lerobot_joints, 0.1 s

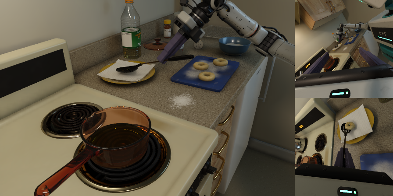R joints 140 93 -105 99 -92 83 66, 475 -542 102, 68 0 -74, -64 -50 -58, 8. L joints 50 33 1 115 -62 85 -42, 371 100 207, 1 -99 -14, -91 5 -41, 128. Torso joints 213. Camera 671 249 412, -15 -85 -50, -98 19 -3
{"right_j1.pos": 139.9, "right_j2.pos": 93.3, "right_j3.pos": -104.9, "right_j4.pos": 99.1, "right_j5.pos": -91.9, "right_j6.pos": 82.7, "right_j7.pos": 66.1, "right_grip.pos": 6, "left_j1.pos": 49.7, "left_j2.pos": 33.3, "left_j3.pos": 1.2, "left_j4.pos": 115.4, "left_j5.pos": -62.1, "left_j6.pos": 84.9, "left_j7.pos": -42.3, "left_grip.pos": 100, "t1.pos": 212.7}

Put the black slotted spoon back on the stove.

{"right_j1.pos": 139.4, "right_j2.pos": 91.3, "right_j3.pos": -104.3, "right_j4.pos": 100.9, "right_j5.pos": -92.5, "right_j6.pos": 83.4, "right_j7.pos": 68.6, "right_grip.pos": 0, "left_j1.pos": 49.6, "left_j2.pos": 33.3, "left_j3.pos": 1.2, "left_j4.pos": 115.4, "left_j5.pos": -62.1, "left_j6.pos": 84.9, "left_j7.pos": -42.3, "left_grip.pos": 100, "t1.pos": 212.8}
